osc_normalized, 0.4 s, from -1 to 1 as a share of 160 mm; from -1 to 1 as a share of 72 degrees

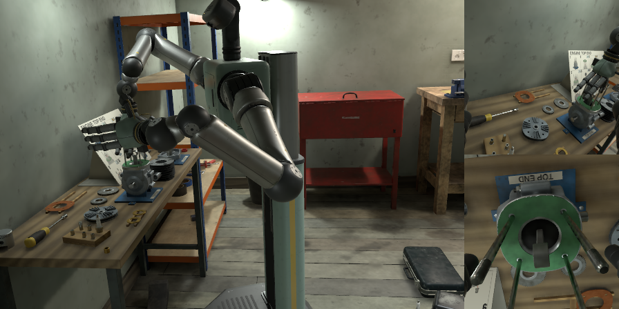R 423 -146 188, 0 3 -100, 34 94 3, 116, tips 0 -68 145, 23 102 129, 0 66 147, -23 108 124. L 452 339 372, 49 -87 -7, -85 -50 18, 126, tips 0 76 145, 23 -74 147, 0 -74 147, -23 -74 147. Base. Camera 378 1495 596, -19 -94 -27, -98 21 -5

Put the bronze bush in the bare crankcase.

[0.003, -0.002, 0.022, 0.000, 0.000, 0.000, -0.84, 0.000, 0.000, 0.000, 0.000, 0.000, 0.000, 0.000, 0.000, 0.000, 0.000, -0.041, 0.041, 0.000, 0.000, 0.000, 0.000, 0.000, 0.000, -1.00, 0.000, 0.000, 0.000, 0.000, 0.000, 0.000, 0.000, 0.000, 0.000, 0.000, 0.000, 0.000, 0.000, 0.000, 0.000]
